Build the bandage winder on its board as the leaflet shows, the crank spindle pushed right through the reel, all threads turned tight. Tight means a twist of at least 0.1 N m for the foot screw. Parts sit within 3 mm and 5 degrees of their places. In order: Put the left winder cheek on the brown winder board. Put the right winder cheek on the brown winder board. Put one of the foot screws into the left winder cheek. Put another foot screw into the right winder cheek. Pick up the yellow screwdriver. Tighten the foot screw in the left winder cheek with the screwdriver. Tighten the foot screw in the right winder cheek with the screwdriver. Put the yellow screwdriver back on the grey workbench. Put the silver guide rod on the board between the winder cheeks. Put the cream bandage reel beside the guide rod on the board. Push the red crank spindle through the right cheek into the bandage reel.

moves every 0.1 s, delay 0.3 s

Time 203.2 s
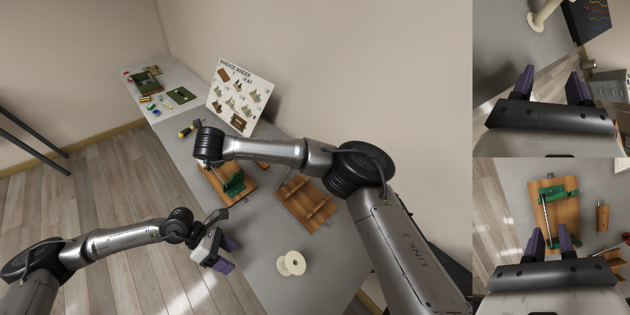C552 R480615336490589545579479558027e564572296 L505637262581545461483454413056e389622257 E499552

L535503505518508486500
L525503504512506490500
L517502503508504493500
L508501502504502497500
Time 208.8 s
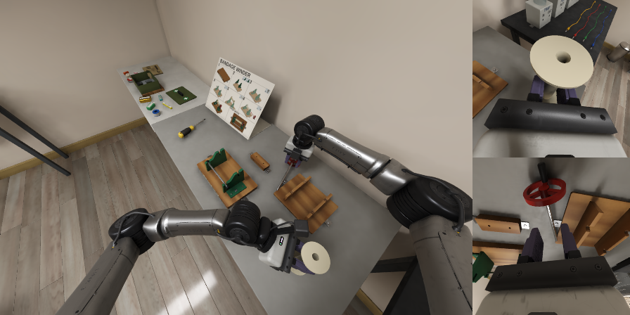C552 R561637348496600493584500445034e607586283 L545611257585533460457499409023e429624276 E499552

R496526495501501499500
R498525497
R500521500
R501518502
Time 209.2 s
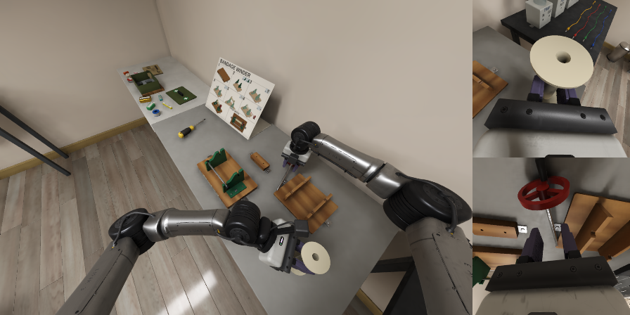C552 R559646346496600494583500445034e606590282 L545611257585533460457499409023e429624276 E499552

R500515502500500500466
R500509501
hold
hold
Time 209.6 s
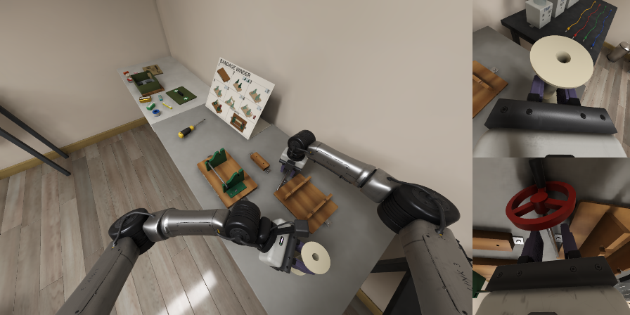C552 R559654347497600494583500444034e605594282 L545611257585533460457499409023e429624276 E499552

hold
hold
hold
hold
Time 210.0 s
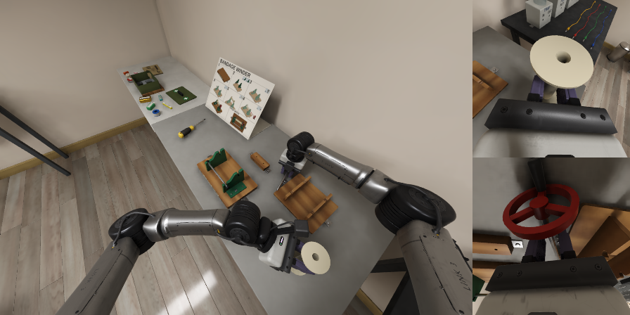C552 R559655347497600494583500444020e605594282 L545611257585533460457499409023e429624276 E499552

hold
hold
R500487500 L497500505498498503500
R500473500500499500500 L494500511494496506500
R499462500501496501500 L490501519490493509500
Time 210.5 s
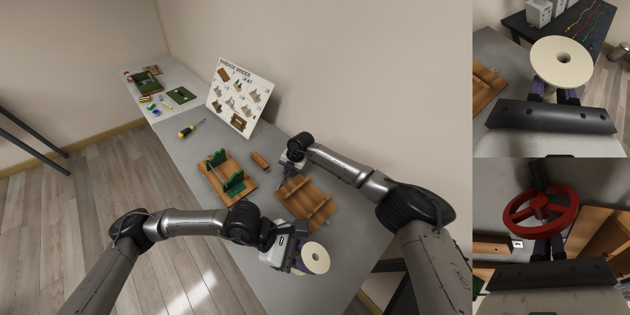C552 R559655347497600494583500444007e605594282 L545611257585533460457499409023e429624276 E499552

R498460498501492501500 L487502525487491512500
R496468495501485501500 L484503530484489516500
R494479492502478501500 L482503533481487519500
R492486490502472501500 L480503536480486519500
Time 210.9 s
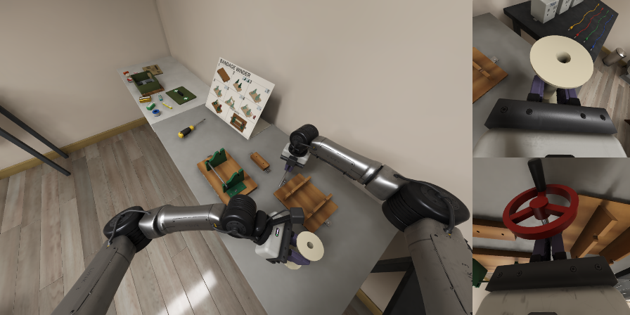C552 R559641346496600495586501449007e608588282 L541612264584539463467483407023e425620278 E499552

R491486489503469501500 L479502537480485519500
R491486489503468502500 L479503537480483519500
R492486489503468502500 L479503537481482519500
R492487489503468501500 L479503536481482519500
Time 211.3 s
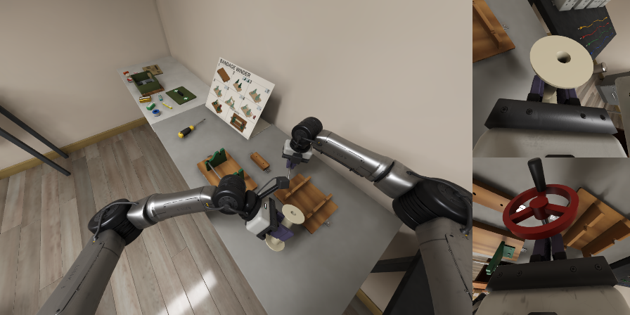C552 R556634342496600497599503485007e610585281 L533613279579551466494451413023e419613280 E499552

R491488489503467501500e505490498 L479503536482481518500
R491490488503467501500e505491498 L479503537483480518500
R491491488503467501500 L479503537483479517500
R491492488503468500500 L480502537483479517500
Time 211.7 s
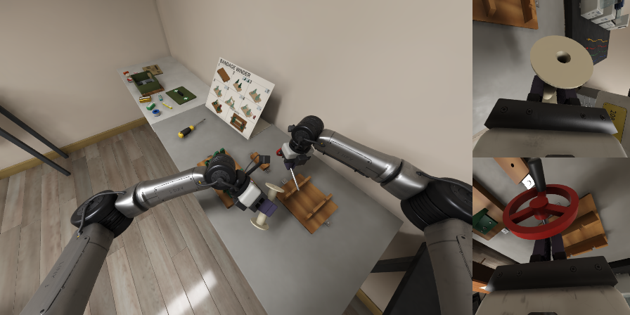C552 R553629338495600499596505526007e612583280 L525614292573561470526433430023e416606282 E499552

R491493489503468500500 L479503537484478517500
R491494489503467500500 L479502537486477516500
R492495489504467500500 L479502537486476516500
R492496488504467500500 L479503537486475516500
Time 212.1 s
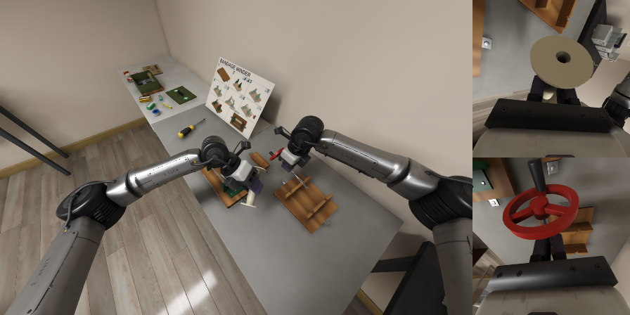C552 R548625333494600502570503572007e614580279 L515615309564572475564431466023e414595285 E499552

R492497489504468499500 L479502537487475515500
R491498489504468499500 L479502537489474514500
R490499489504468499500 L479502537489474514500
R491500488503467499500 L480502534490475513500
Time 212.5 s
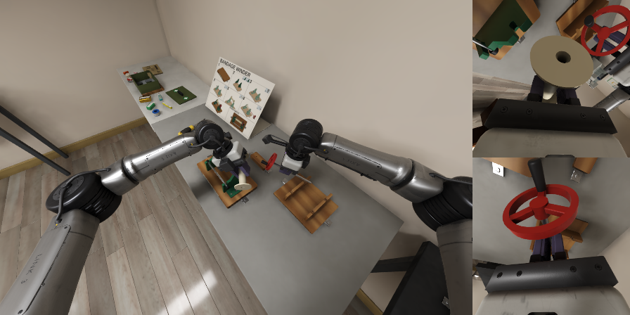C552 R545623328493600504529498596007e615579279 L506616325555581480583445505023e414588287 E499552

R491500488503467499500 L482502532491476512500
R491501489504468499500 L485504526493480510500
R491502489504468498500 L488507520495485508500
R492502488504468498500e500498500 L493514512497491505500
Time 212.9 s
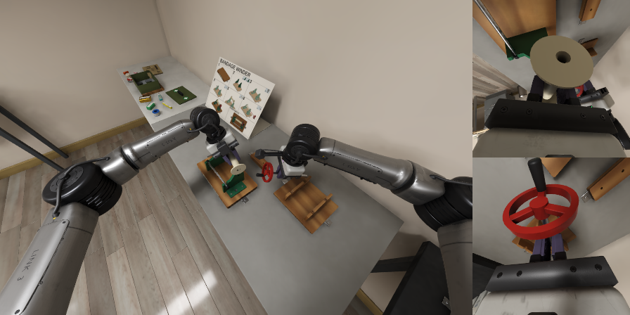C552 R542623323492600506487493599007e615579278 L499617338546587485584462539023e417583289 E499552

R491502488504467498500e501495500 L497518506
R492503488505467498500e500498500 L499514501500499501500
R491504489505468497500e498502501 L500506500
R491504489504468497500e499500501 L500500500500500500500
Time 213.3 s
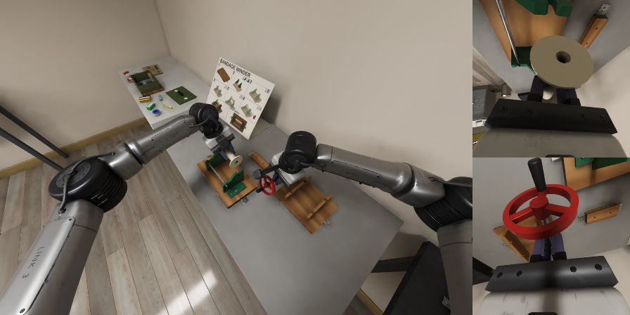C552 R538624318491599508444488582007e615579278 L494621345540591487578474557023e421581290 E499552

R491504489504468497500
R492505489505468497500
R491506488505468497500
R491507488505468497500
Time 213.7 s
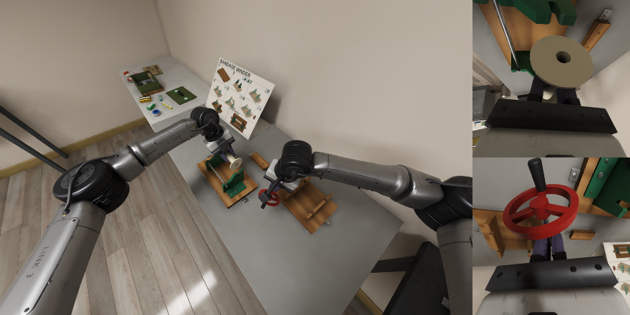C552 R534626314491599511412487546007e615579279 L494624345540591487578474558023e422582290 E499552

R491506488505467496500
R491506489505467496500
R491507489505468496500
R492507490505471496500
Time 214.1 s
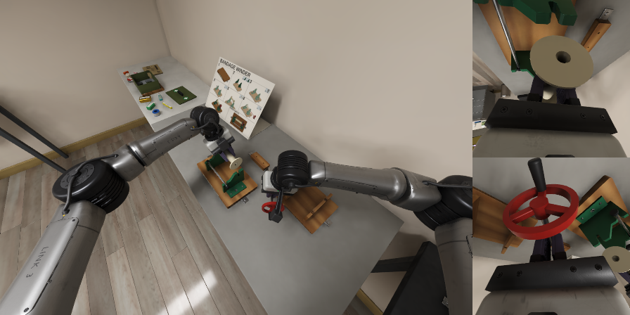C552 R531628309489598514401489500007e614579279 L494623345540591487578474558023e422582290 E499552

R492507491504474497500
R491509497503479498500
R490513503502485498500
R489516509501492499500
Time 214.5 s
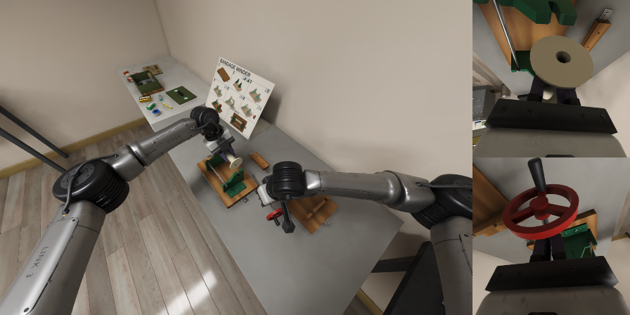C552 R527631304489598516410497457007e612580280 L494624345540591487578474558023e422582290 E499552

R490515511501497499500
R494510507
R498503503e497498502
hold
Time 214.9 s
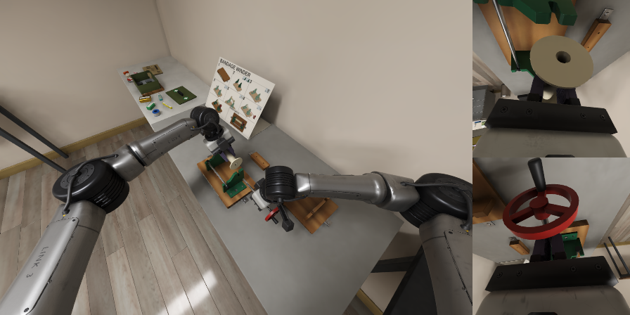C552 R523637306488598516420500440007e609582282 L494624345540591487578474558023e421582290 E499552

hold
hold
hold
R500500501500499500500 L500508500
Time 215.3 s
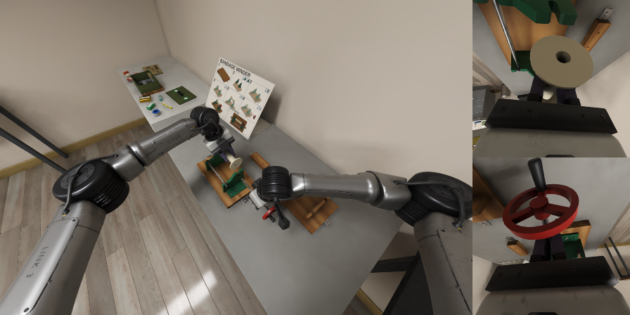C552 R522639307488598517420500440007e607583283 L494624345540591487578474558023e421582290 E499552

R500499502 L501516500500499500500
R500499503500499501500 L501524500
R500499503 L501527500
L500528500
L500524500
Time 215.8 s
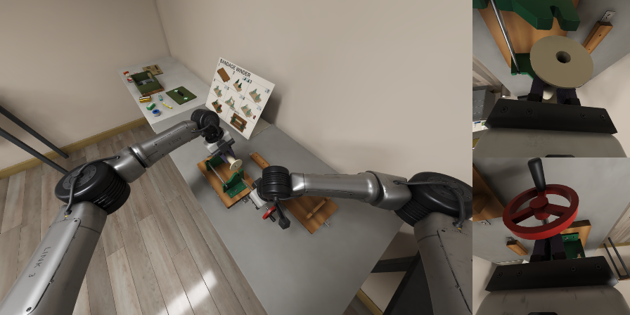C552 R522639308488598517420500439007e607583283 L494627345540591487577474558023e422584290 E499552

L500514500
hold
hold
hold
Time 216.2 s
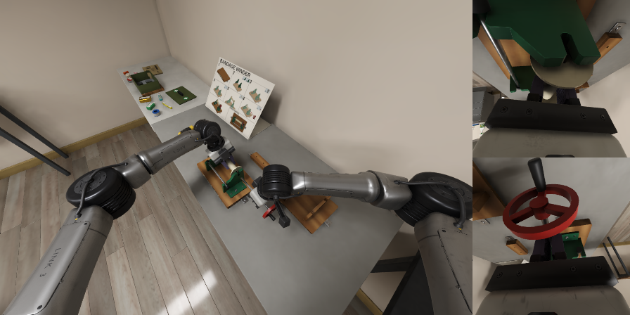C552 R522638308487598517421500439007e607583283 L494638345540591487577474558023e423590289 E499552

R496499505 L500500500
R493499510
R491499512
R491499512
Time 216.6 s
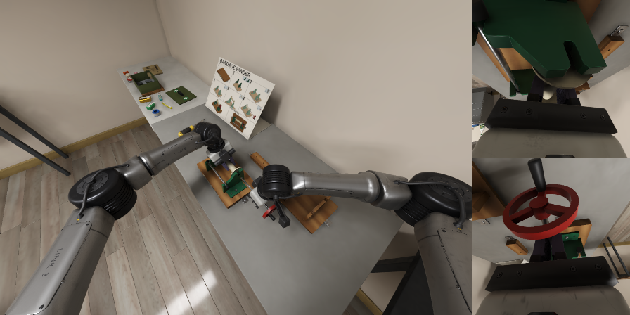C552 R522638308487598517421500439007e607583283 L495639345540591487577474558023e423590289 E499552

R491500512
R489499515
R485499520
R483499523
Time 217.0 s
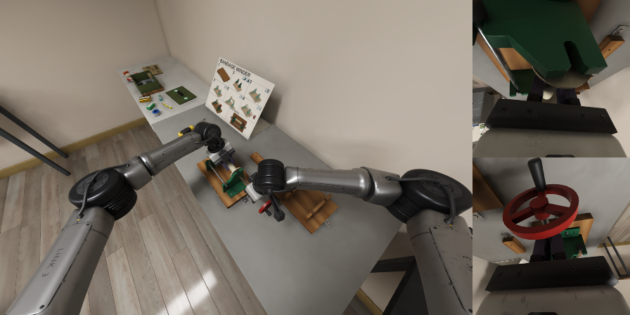C552 R519638313487598516421500439007e603583285 L495639345540591487577474558023e423590289 E499552

R482499525
R481499526
R481499526
R483499523
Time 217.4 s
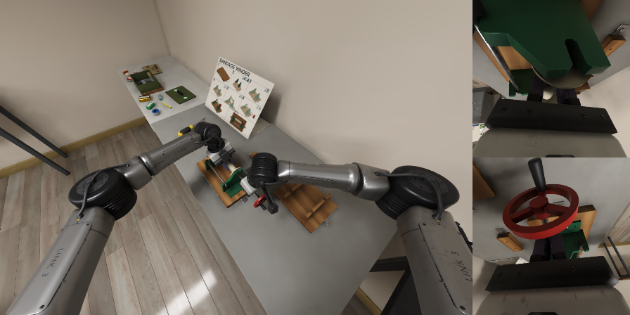C552 R513638319487598516421500439007e596583289 L495639345540591487577474558023e423590290 E499552

R488499517
hold
hold
hold
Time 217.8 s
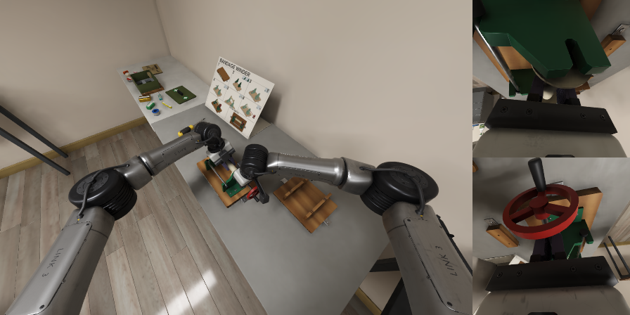C552 R509638325488598515421500439007e591583291 L495639345540591487577474558023e423590290 E499552

R498499504
R500500501501501501517
hold
R500499501501500500500
hold
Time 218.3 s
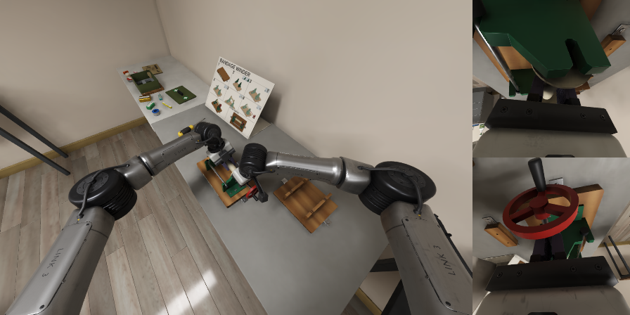C552 R508638326487598516421500439007e590583291 L495639345540591487577474558023e423590289 E499552

hold
hold
R500499499
R501489499
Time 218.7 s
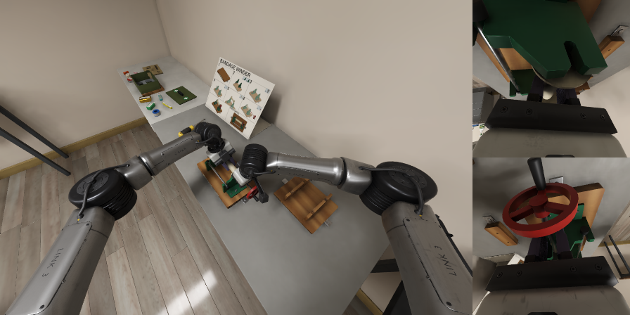C552 R508638326487598517421500439024e591583290 L495639345540591487577474558023e423590289 E499552

R502476498500500500476
R504464495
R508460489
R517472478
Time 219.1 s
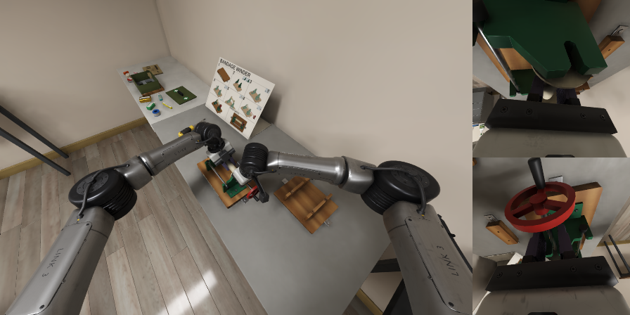C552 R509635326487598517421500439024e591582290 L495639345540591487577474558023e423590289 E499552

R525490467
R528502461
R527509463
R518523476
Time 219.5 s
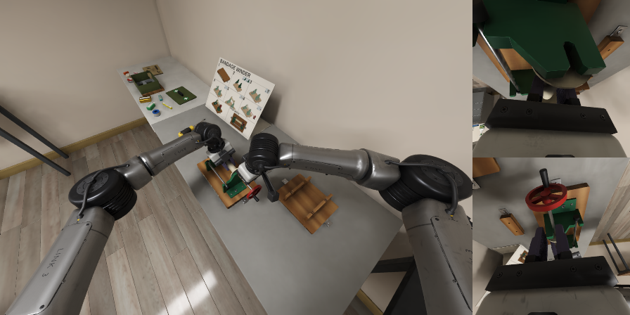C552 R514622319487598517421500439013e597575289 L495639345540591487577474558023e423590289 E499552

R507534490
R499534500
R496524505
R493513509
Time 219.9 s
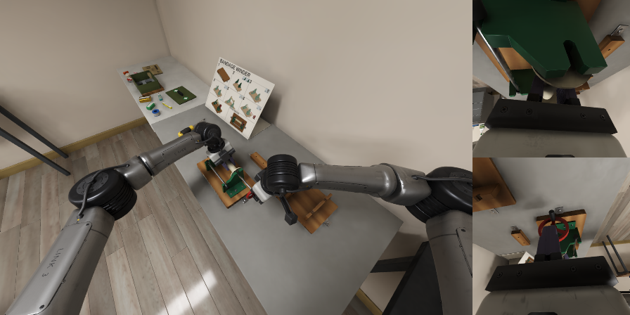C552 R523628307487598517421500439000e609577283 L495639345540591487577474558023e423590289 E499552

R490505512
R487500517
R482497525
R477496531e479496511
